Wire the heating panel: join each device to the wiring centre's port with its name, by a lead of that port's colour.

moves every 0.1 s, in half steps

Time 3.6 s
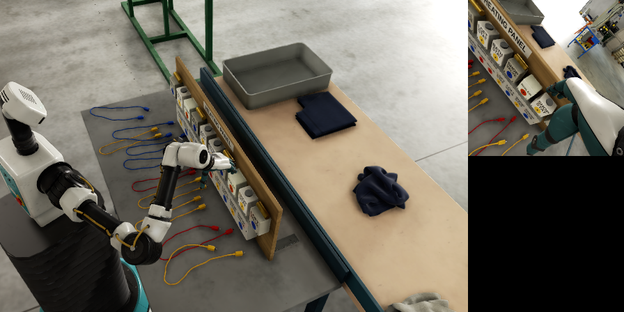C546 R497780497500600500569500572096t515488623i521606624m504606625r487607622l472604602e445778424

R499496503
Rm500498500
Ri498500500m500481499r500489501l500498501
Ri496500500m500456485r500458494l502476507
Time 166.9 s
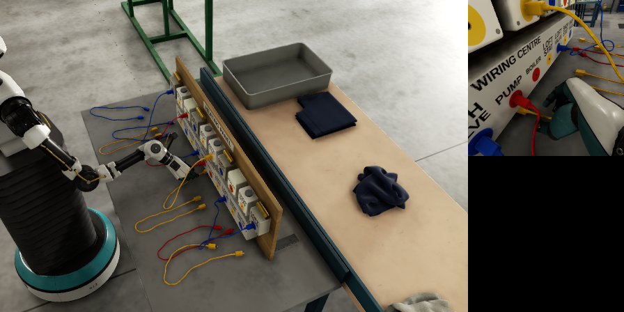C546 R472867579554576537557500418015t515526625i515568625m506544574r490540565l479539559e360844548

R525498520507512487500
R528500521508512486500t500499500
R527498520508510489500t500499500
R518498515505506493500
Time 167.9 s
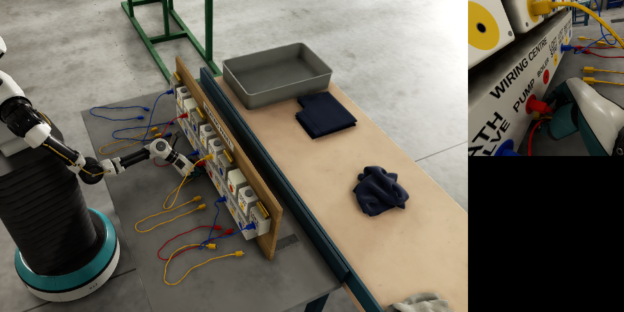C546 R479868583564568536549500413016t514525624i515568625m506544574r490540565l479539559e363843557

R502512495t501507499i500495499m500500498r500500499l500500499
R502518495500498500500t501505500i500496500m500499500r500500501l500499500
R499514498m500500501
R498508501t500502501i500498501m500500501l500500501
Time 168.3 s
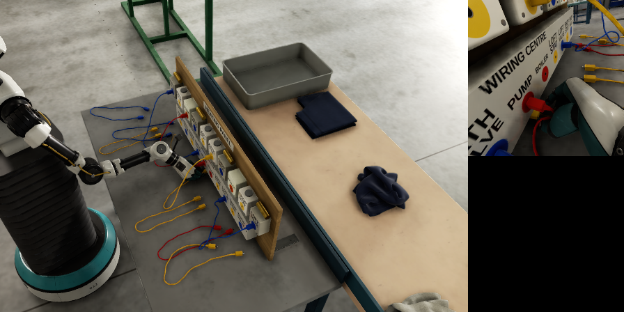C546 R480871583563568537551500414008t515530624i515565625m506543574r490540566l479539559e362843556

R498504501t500503500i500496500
Rt500501500i500498500
R498498501t501505499i501495499m500500499r500500499l500500499
Rt501509497i501491497m500500497r500500497l501500497
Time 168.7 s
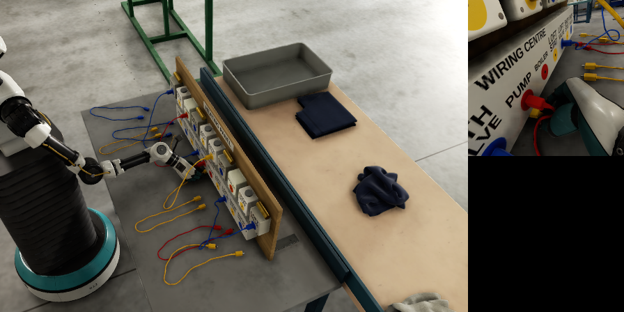C546 R480872583563568537551500414005t515533624i516562625m506543574r490540566l478539560e362843556

Rt501510497i501491497m500500497
Rt500501501i500499501m500500501r500500501l500500501
Rt500496501i499505501
Rt500502500i500498500m500500501r500501500l500500501
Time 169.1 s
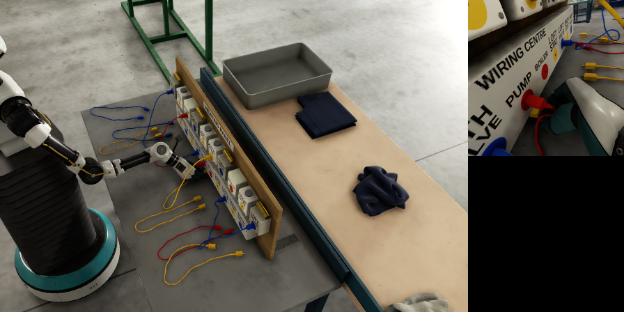C546 R480872583563568537551500414000t515537624i516557625m506543573r490540566l479539559e362843556

Rt501507498i501494498m500500497r500500497l501500497
Rt501508498i501492498l501500497
Rt500498501i499503501m500500502r500500502l500500501
Rt500502500i500499500m500500502r500500502l500500502
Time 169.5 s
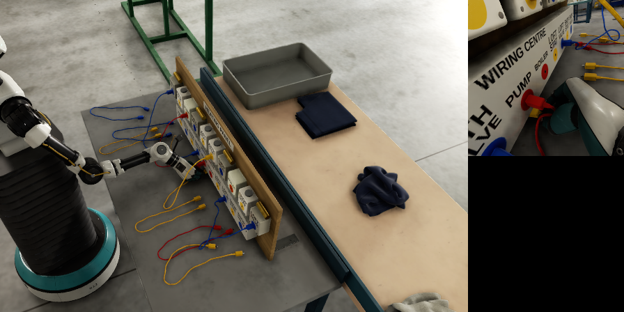C546 R480872583563568537551500414000t515538624i516556624m506543572r491540563l479539557e362843556

Rt501508498i501494498m500500498r499501499l500501499
Rt501508498i501494498r500500497
Rt501505499i501496499m500500497r500500497
R497496499m500500497r500500497l500500498
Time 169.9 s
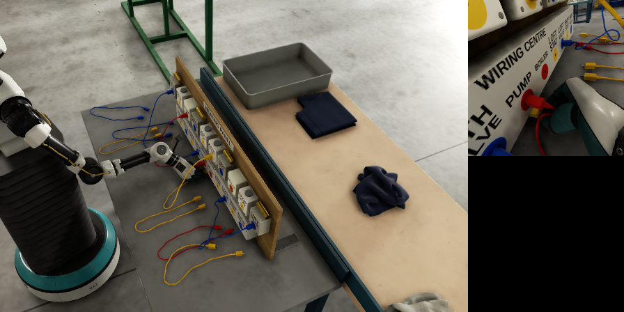C546 R480872583563568537551500414000t515539624i516555624m506543570r490540562l479540556e362843556

R494496497500498500500t501506498i501495499m500500497l500500498
R487496493498496501500m500500497r500500497l500501498
R475496484497494504500t501507498i501494498m500500497l501501498
R466496475497494504500m500500497r500501497l500501498
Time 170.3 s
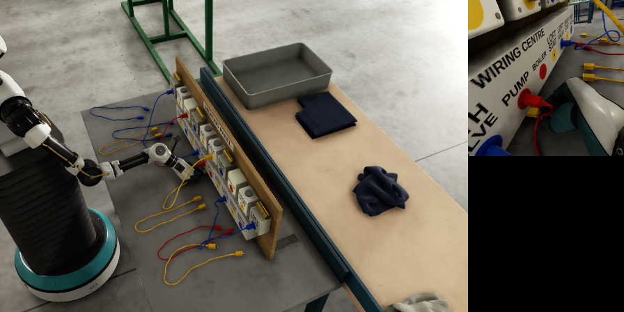C546 R478872581562569538553500415000t515539624i517555625m507544566r490540559l479541554e361844553

R462496468496492505500t500506498i500495498m500501498l500501498
R465494465497492506500
R468494463497494506500r499501500
R470496462497496506500m500500501l500499501
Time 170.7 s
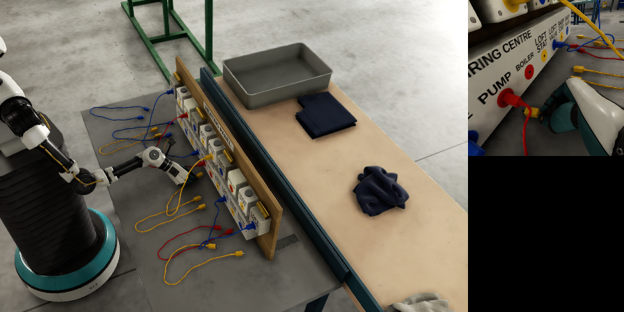C546 R471872574557572539557500418000t515539624i516555625m507545564r490541557l478542552e357846542

R470496462495496507500r500501501
R473496463m500500502r500500501
R476496465496498505500r500500501l501500501
R480496472496498505500
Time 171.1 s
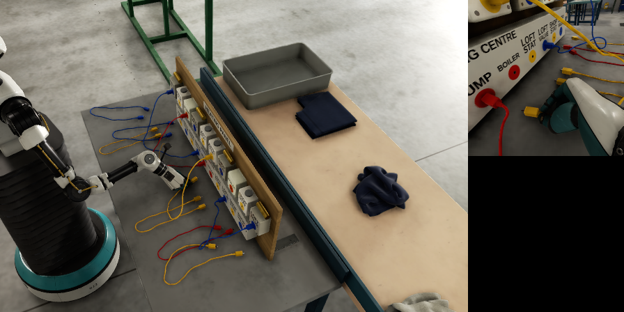C546 R466872567554575538558500419000t515539624i516555625m507544566r490542558l478541553e354844531

R487496484t501501499i500499499m500500502r500500502l501500502
Rt500493500i499507500m500499505r500498503l501498503
Rt500488501i499512501m500500504r500499503l501498504
Rt500488501i499511501m500501504l500499502
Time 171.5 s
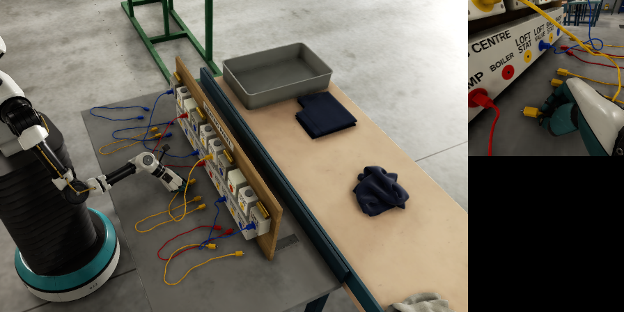C546 R464872565552577537559500419004t515533624i516561625m507544570r490541562l479539556e354843528

Rm500500502r500500502l500500502
Rt500495500m499500502r500500502l500500502
Rr500500502
Rt500497500m500500501r500500502l500500502
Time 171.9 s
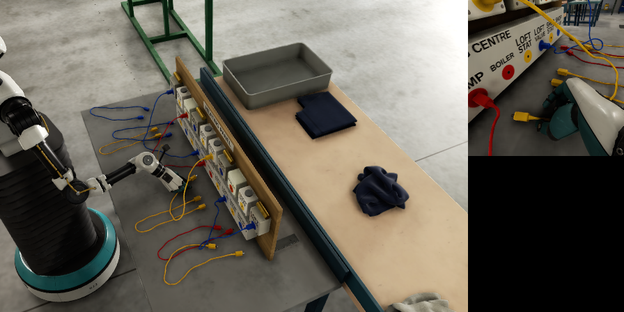C546 R464872565552577537559500419015t515525624i515567625m506544573r490541564l479539559e354843528

R498496501m500499501
R498494501
Rt500501500
R498494501
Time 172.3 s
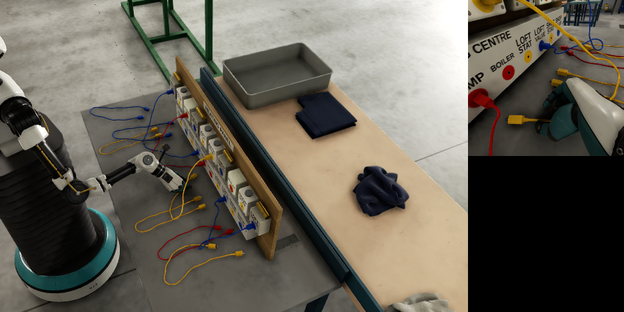C546 R464872565552577537559500419017t515524624i515568625m506544574r490541565l478539560e354843528

R498494501t500502500
hold
R498494501
hold
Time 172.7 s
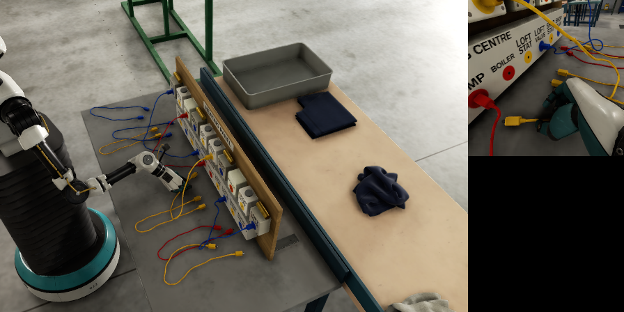C546 R464871565552577537559500419015t515526624i515568625m506544574r490541565l478539560e354843528

hold
hold
hold
hold
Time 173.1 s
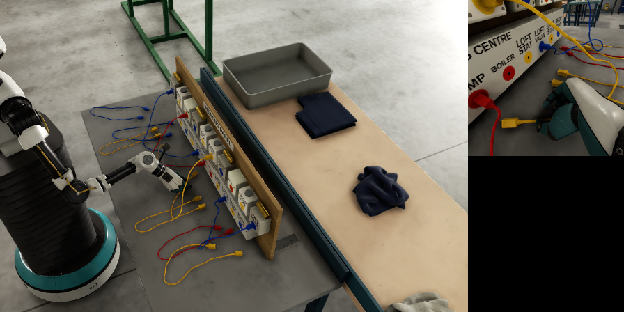C546 R464871565552577537559500419015t515526624i515568625m506544574r490541565l478539560e354843528

hold
hold
hold
hold
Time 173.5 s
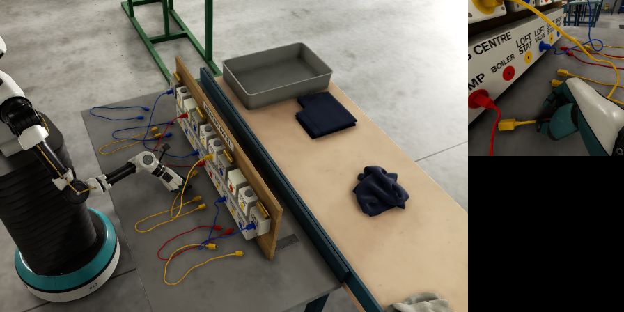C546 R464871565552577537559500419015t515526624i515568625m506544574r490541565l478539560e354843528

hold
hold
hold
hold
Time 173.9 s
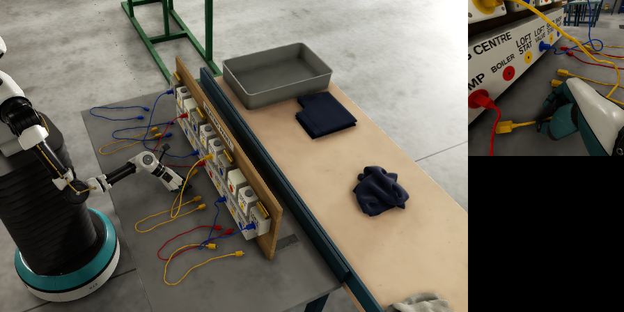C546 R464871565552577537559500419015t515526624i515568625m506544574r490541565l478539560e354843528

hold
hold
hold
hold
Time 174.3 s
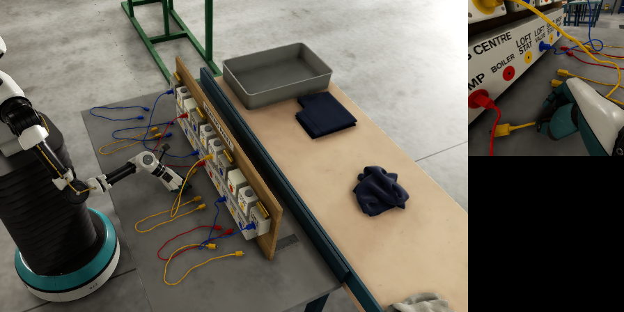C546 R464871565552577537559500419015t515526624i515568625m506544574r490541565l478539560e354843528

hold
hold
hold
R497494504500494500500
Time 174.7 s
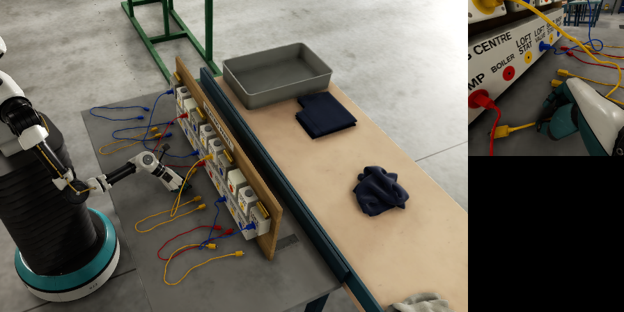C546 R464871565552577538559500419015t515526624i515568625m506544574r490541565l478539560e354843528

R498490508500488500500
R499488510500482500500
R499488510500480500500
R498488513500480500500
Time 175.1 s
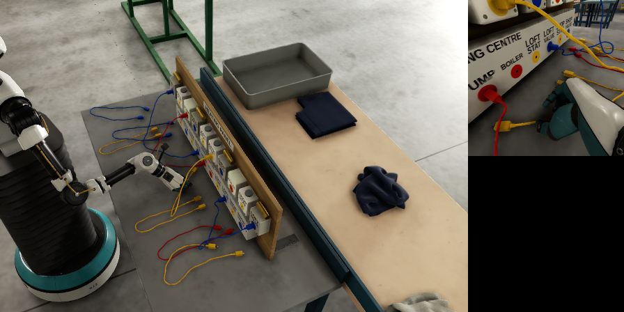C546 R464870567547577543568500427015t515526624i515568625m506544574r490541565l478539560e354841525

R499490514500480500500
R502492520502480499500
R506494524500480500500
R507494526500480500500
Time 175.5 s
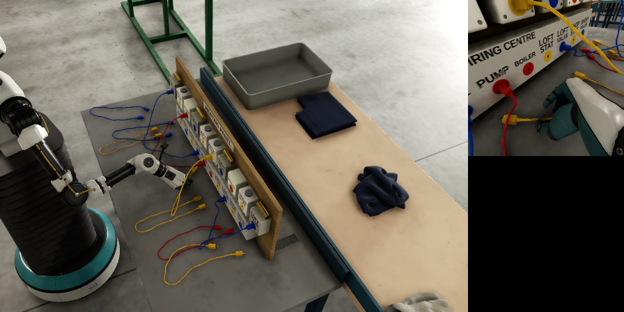C546 R465869571541577550577500437015t515526624i515568625m506544574r490541565l478539560e355840522

R508494527500480500500
R506496524500480500500
R509496525500480500500
R511494528500482500500
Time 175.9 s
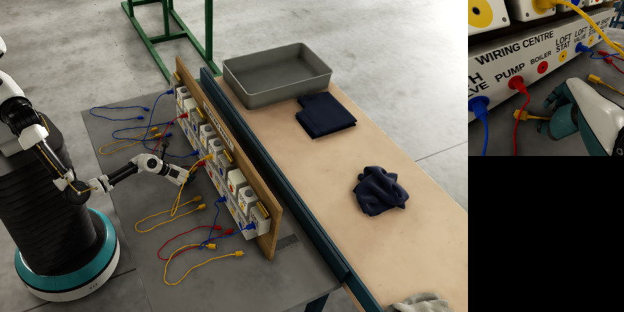C546 R467869576533577555585500448015t515526624i515568625m506544574r490541565l478539560e357839524

R512492534500484500500
R512492534
R512492530
R508494518
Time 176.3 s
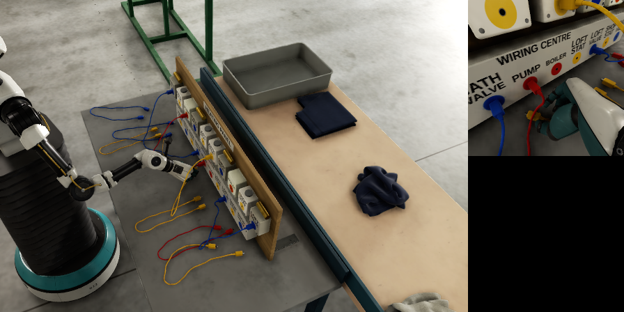C546 R469868582530577557588500453015t515526624i515568625m506544574r490541565l478539560e360840530

hold
hold
hold
R499506510500498500500
R500516521501496497500
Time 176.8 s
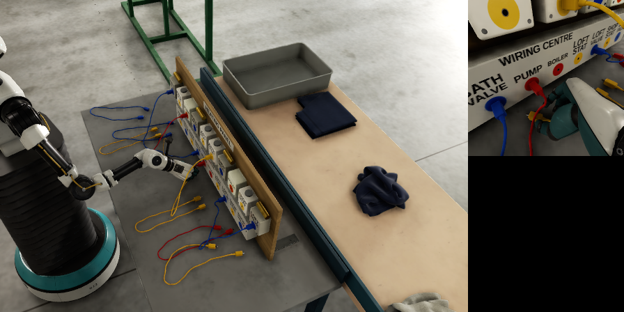C546 R470868583530577557588500453015t515526624i515568625m506544574r490541565l478539560e360841532

R502520520
R501514511
hold
R498498501
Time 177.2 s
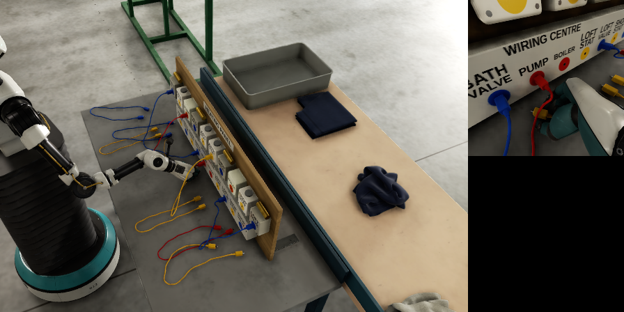C546 R470872586530576557589500454015t515526624i515568625m506544574r490541565l478539560e360842536

hold
Rt500504500i500496500
hold
Rt500504500i500495500
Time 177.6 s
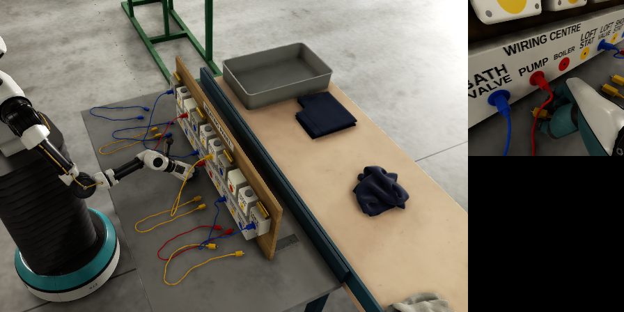C546 R470872586530576557589499454010t515529624i515564625m506543574r490541565l478539560e360842536

Rt499504500i500495500
Rt499504500i500495500
Rt500504500i501495500
Rt500502500
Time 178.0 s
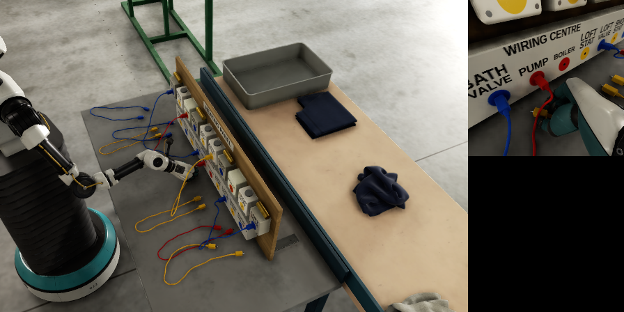C546 R470872586530576557589500454005t515532625i516560626m506543574r490541565l478539560e360842536

Rt501508498i501491497m500500499l501500499
Rt502518494i503482493m500500497r500500497l501500497
Rt503524491i504476490
Rm500500497r500500497l501500497
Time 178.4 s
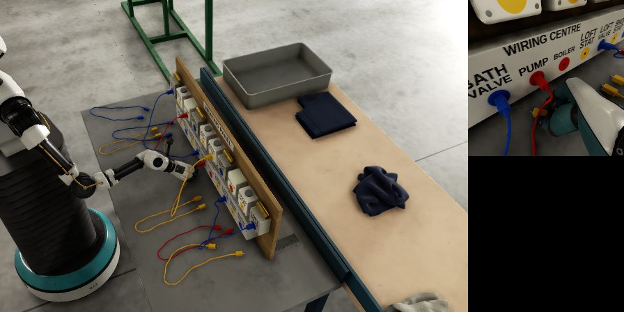C546 R470872586530576557589500454002t515533624i517558625m506544571r490541563l479539557e360842536

Rm500500497r500500497l501501497
Rm500500497
Rm500500497r500500497l500500498
Rm500500497r500501497l500500498
R496496497
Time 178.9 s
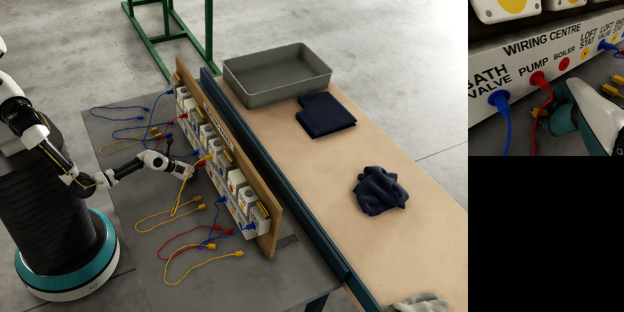C546 R470872586530576557589500454002t515533624i516558625m506544567r490541559l479539553e360842536

R489494483m500500497r500501498l500501498
R479492466
R468486447
R463478436500502500500m500501498r499501499l500501499
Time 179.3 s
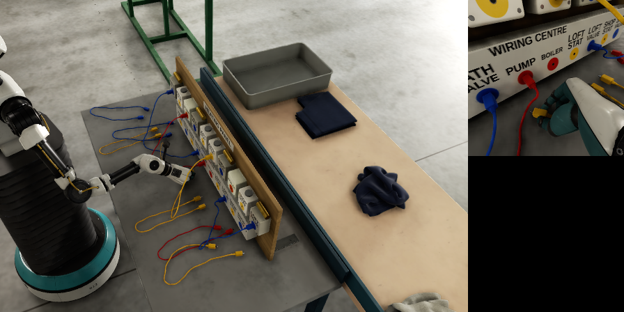C546 R466870578530576557589499454002t515533624i516558625m506544564r490542557l479540552e358840527

R462456448501506502500
R467438470499510503500
R472428507498514501500
R475432537498516501500
